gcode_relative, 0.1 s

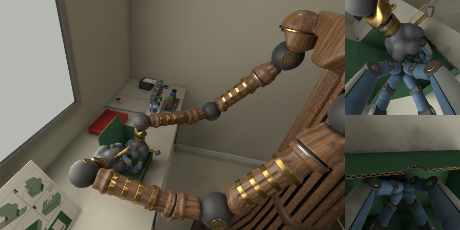R 704 6 18, 9 20 -98, 76 62 20, 2, tips 0 -10 174, 12 0 176, 0 12 176, -11 1 175. L 732 97 196, -7 -82 -57, -100 9 0, 13, tips 0 16 179, 16 0 179, 2 -16 179, -16 0 179. Base. Camera 501 673 846, 4 -83 -56, -98 -13 12

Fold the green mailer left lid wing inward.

T1 G91 G1 X-0.2 Y0.4 Z0.7 A0.0 B0.0 C0.0 S0.0
T2 G91 G1 X-0.3 Y11.1 Z-0.1 A0.0 B0.0 C0.0 S14.2
T2 M100 (middle) -1.2 0.2 0.2
